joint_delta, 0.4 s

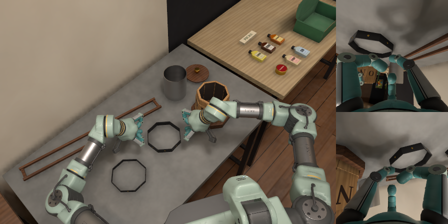R joints 81 33 -84 105 -134 77 150, 569 -55 69, 36 35 -86, 7 91 40, 10, tips 0 0 147, 17 9 108, -16 9 108. L joints 67 40 -62 91 -122 79 93, 612 137 69, 31 -51 -80, 39 84 -38, 10, tips 0 0 146, 17 -9 108, -17 -10 108. Torso joints 309. Base. Camera -107 185 1131, 59 -14 -80, -27 -96 -3

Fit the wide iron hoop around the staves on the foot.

R492499488497494482509501t500500500i500500500m500500500 L487497499497495488501501t500500500i500500500m500500500 B500500500
